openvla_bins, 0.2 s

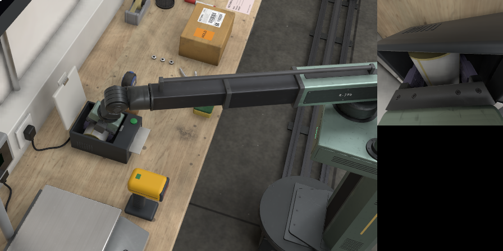R -289 12 1578, -42 48 77, 86 48 16, 71. Camera 2213, 10 -62 -78

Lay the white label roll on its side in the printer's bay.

128 128 128 128 128 128 232
